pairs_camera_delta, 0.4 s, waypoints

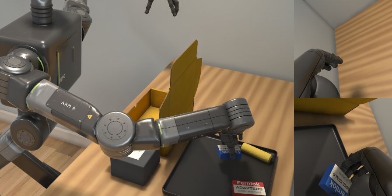R 250 154 1086, 25 82 51, -10 -51 86, 40, tips 16 18 124, 21 73 126, 4 73 125, -12 69 121, -28 70 109. L 57 -356 1489, -1 86 51, -98 -11 18, 96, tips 15 12 123, 21 -106 124, 4 -106 125, -13 -107 122, -28 -104 102. Base. Camera 753, 1 -86 -51

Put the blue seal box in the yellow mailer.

R: position x=-76 y=-21 z=-47 rotation rx=+5.3 ry=+4.8 rz=+11.8 grip=-15 thumb thumb_x=+1 thumb_y=+14 thumb_z=-2 index index_x=+0 index_y=-7 index_z=-1 middle middle_x=+0 middle_y=-5 middle_z=-1 ring ring_x=-1 ring_y=-1 ring_z=+0 little little_x=+0 little_y=+0 little_z=+0 | L: position x=-1 y=+0 z=-1 rotation rx=+0.0 ry=+0.0 rz=+0.0 | base forward=+0 left=+0 turn_left=+0.0
